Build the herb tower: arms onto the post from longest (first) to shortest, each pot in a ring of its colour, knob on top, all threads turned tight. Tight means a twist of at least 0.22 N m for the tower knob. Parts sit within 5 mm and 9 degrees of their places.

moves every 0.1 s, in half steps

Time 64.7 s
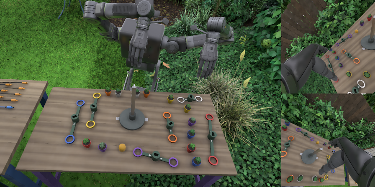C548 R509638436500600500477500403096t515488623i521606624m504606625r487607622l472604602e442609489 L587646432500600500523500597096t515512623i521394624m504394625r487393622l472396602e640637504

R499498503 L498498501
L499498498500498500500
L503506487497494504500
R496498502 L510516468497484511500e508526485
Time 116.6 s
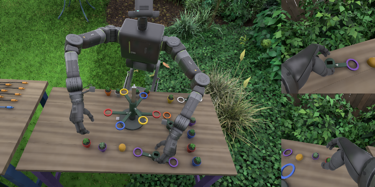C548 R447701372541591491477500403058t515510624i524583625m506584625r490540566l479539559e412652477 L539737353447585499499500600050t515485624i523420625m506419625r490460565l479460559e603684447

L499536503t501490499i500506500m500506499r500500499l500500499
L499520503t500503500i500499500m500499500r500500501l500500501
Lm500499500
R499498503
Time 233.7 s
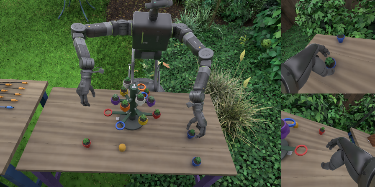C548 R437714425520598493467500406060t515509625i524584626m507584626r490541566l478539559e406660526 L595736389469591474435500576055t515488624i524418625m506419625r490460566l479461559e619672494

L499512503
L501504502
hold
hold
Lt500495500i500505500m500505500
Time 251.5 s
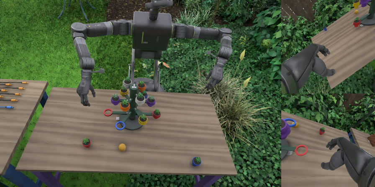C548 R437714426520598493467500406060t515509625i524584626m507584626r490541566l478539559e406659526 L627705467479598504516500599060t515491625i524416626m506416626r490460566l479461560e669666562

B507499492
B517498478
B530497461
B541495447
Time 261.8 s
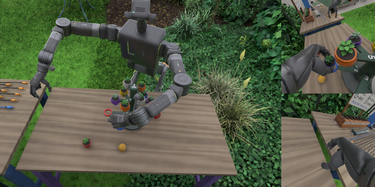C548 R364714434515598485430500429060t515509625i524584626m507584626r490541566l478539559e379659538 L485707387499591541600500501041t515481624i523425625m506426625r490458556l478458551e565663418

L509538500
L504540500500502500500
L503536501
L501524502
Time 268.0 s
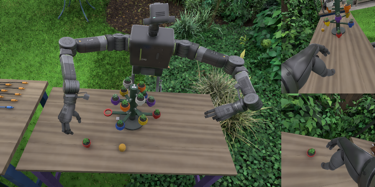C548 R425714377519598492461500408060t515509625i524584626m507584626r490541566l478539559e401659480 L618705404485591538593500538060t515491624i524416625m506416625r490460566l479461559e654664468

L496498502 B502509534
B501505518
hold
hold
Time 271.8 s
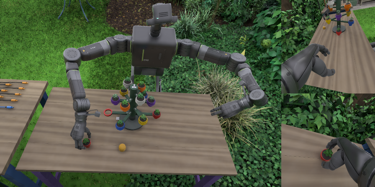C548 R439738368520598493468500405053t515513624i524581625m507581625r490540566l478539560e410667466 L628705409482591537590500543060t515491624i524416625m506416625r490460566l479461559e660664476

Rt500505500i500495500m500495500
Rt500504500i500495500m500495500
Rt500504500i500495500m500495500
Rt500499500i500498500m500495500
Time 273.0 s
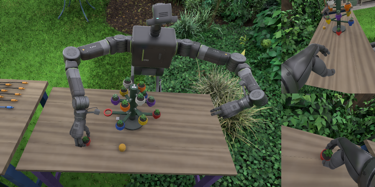C548 R439732369520598494471500404040t515519624i524574626m507574626r490540561l479539555e409665467 L628705409482591537590500543060t515491624i524416625m506416625r490460566l479461559e660664476

R522426547500470500500t500512498r500501497l500501498
R535442572500464500500
R542460591500460500500r500501498l500501498
R546466593500460500500
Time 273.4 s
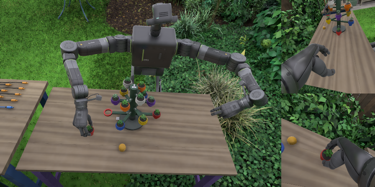C548 R445720380520598498492500400040t515519624i524574626m507574626r490541558l479541553e403662477 L628705409482591537590500543060t515491624i524416625m506416625r490460566l479461559e660664476

R546476593502460499500r499501498l500501498
R549478594502460499500
R550482598502460499500
R549484599502462499500i500493499r500502499
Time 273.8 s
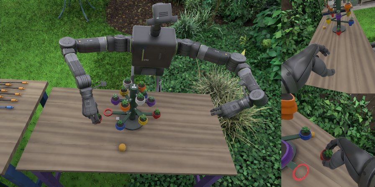C548 R453716398520598504518500402040t515518624i524574626m507574626r490542556l478542551e399663488 L628705409482591537590500543060t515491624i524416625m506416625r490460566l479461559e660664476

R547490595499466498500
R541498584500474500500
R533508564502484499500
R521514541
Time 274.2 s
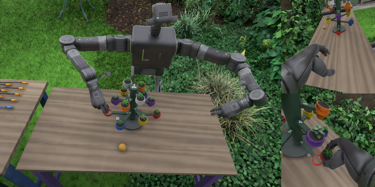C548 R461715414519598507535500406040t515518624i524574626m507574626r490543555l478542551e396665496 L628705409482591537590500543060t515491624i524416625m506416625r490460566l479461559e660664476

R511512521
hold
hold
hold
R500512504
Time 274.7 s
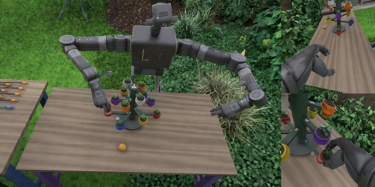C548 R463717417519598508536501407040t515518624i524574626m507574626r490543555l478542551e396666497 L628705409482591537590500543060t515491624i524416625m506416625r490460566l479461559e660664476

R503528505498500501500
R503542505
R502544504
R501538502
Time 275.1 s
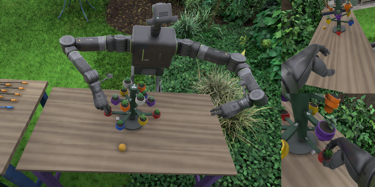C548 R463724417519598507536500407040t515518624i524574626m507574626r490543555l478542551e396667497 L628705409482591537590500543060t515491624i524416625m506416625r490460566l479461559e660664476

R499528503
hold
R499504503
hold
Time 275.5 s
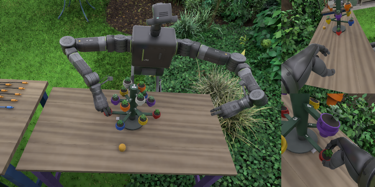C548 R463728417519598507536500407040t515518624i524574626m507574626r490543555l478542551e396668497 L628705409482591537590500543060t515491624i524416625m506416625r490460566l479461559e660664476

Rt502512498m499493498
hold
Rt501506499i499497499m500497499
R500500500t499500500i501500500m501500500
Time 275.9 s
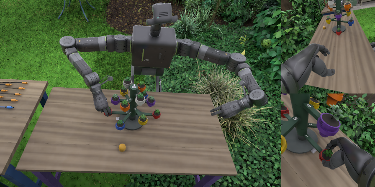C548 R463728417519598507536500407041t516518624i524574625m506574626r490543555l478542551e396668496 L628705409482591537590500543060t515491624i524416625m506416625r490460566l479461559e660664476

Rt499499500i500501500m501501500
Rt499499500i500502500m500502500
Rt500499500i500502500m500503500
Rt500498500i500503500m500503500
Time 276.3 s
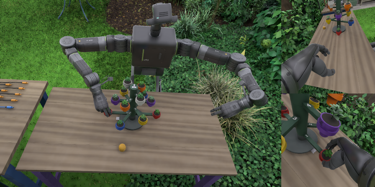C548 R463728417519598507536500407046t515516624i525576626m507577626r490543555l478542551e396668496 L628705409482591537590500543060t515491624i524416625m506416625r490460566l479461559e660664476

Rt500492500i500508500m500508500r500498504l500499503
Rt500493500i499508500
Rt500496500r500498507l501498506
Rr500500504
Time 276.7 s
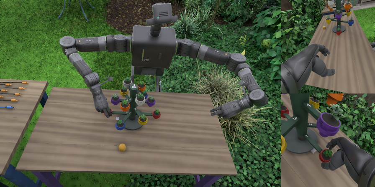C548 R463728417519598507536500407060t515509624i524584626m507584626r490541562l478539556e396668496 L628705409482591537590500543060t515491624i524416625m506416625r490460566l479461559e660664476

R499494503r500500504l500500503
R499478503497502499500l500500502
R498456501497504499500r500500502
R496430497495506498500r500500502
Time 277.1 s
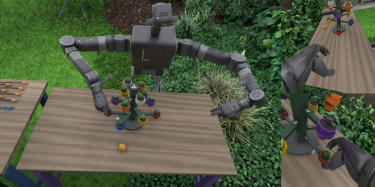C548 R463723417519598506534499406060t515509624i524585626m507584626r490541565l478539559e396667497 L628705409482591537590500543060t515491624i524416625m506416625r490460566l479461559e660664476

R495410494492510497500l501500501
R493394490487514496500r500499501
R494388488484516495500
R493384486484518495500
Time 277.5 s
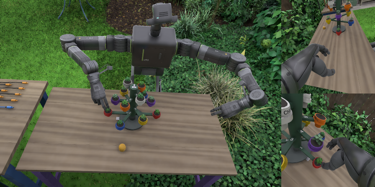C548 R462704414522597495526489404060t515509624i524585626m507584626r490540566l479539559e395666501 L628705409482591537590500543060t515491624i524416625m506416625r490460566l479461559e660664476

R493384486484518495500
R491384487482518496500e500480500
R491384487482518496500e503476496 Le499494498
R492384488482520496500
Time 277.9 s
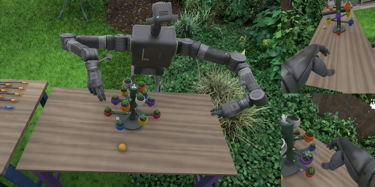C548 R460682411524595482513478403060t515509624i524585626m507584626r490540566l479539559e395663501 L628704409482591537590500543060t515491624i524416625m506416625r490460566l479461559e660663476

R492386488483520498500
R493384486483520498500
R493384486483518498500
R493386486483518498500e512460476
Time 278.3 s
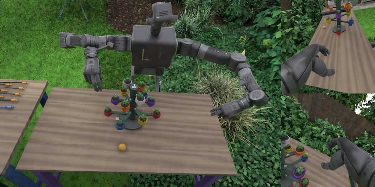C548 R459660407523592468500467406060t515509624i524585626m507584626r490540566l479539559e396658497 L628705409482591537590500543060t515491624i524416625m506416625r490460566l479461559e660663476

R494386488484516499500
R494394488487514500500
R495402489489512501500
R494424492
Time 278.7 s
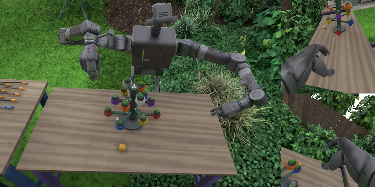C548 R458640404519589459492460409060t515509624i524585626m507584626r490540566l479539559e399650492 L628705409482591537590500543060t515491624i524416625m506416625r490460566l479461559e660664476

R495444494496502500500
R496470497
hold
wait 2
R501498502
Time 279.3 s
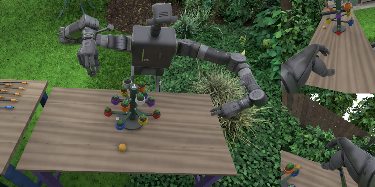C548 R457635404519589458492459409060t515509624i524585626m507584626r490540566l479539559e401647490 L628705409482591537590500543060t515491624i524416625m506416625r490460566l479461559e660664476

R505498502500500496500
R515500503502498490500
R525502505503496480500e500496504
R538502508506494472500e500496504
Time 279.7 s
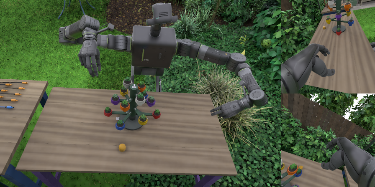C548 R460635404525588459490460409060t515509624i524585626m507584626r490540566l479539559e401647490 L628705409482591537590500543060t515491624i524416625m506416625r490460566l479461559e660664476

R548502509508492462500e499500503
R558500513510490454500e500502500
R566498515515490445500e498504501
R571494520521490435500e498506501
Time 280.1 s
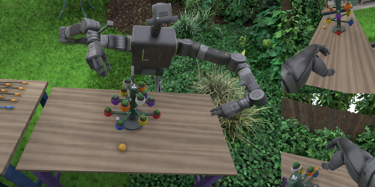C548 R470635406547581465486468406060t515509624i524585626m507584626r490540566l479539559e401647490 L628705409482591537590500543060t515491624i524416625m506416625r490460566l479461559e660664476

R575486524525490426500e498506501
R575478529532490418500e497506504
R573468532539490410500e497506504
R566458531547492404500e497506504
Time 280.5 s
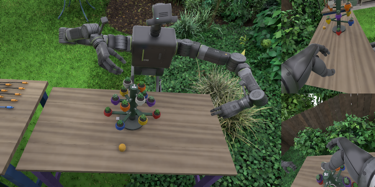C548 R488631411587547485483499401060t515509624i524585626m507584626r490540566l479539559e400648491 L628705409482591537590500543060t515491624i524416625m506416625r490460566l479461559e660664476

R558444529557492396500e499506498
R543436523565492390500e498506501
R525426514572492386500e498506501
R504422503579494383500e497506504
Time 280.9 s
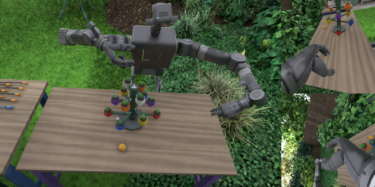C548 R498616416598482496505545411060t515509624i524585626m507584626r490540566l479539559e400649491 L628705409482591537590500543060t515491624i524416625m506416625r490460566l479461559e660664476

R484422490585492377500e498508501
R463428476591492372500e498508501
R442434462594490368500e498506501
R424442454591490370500
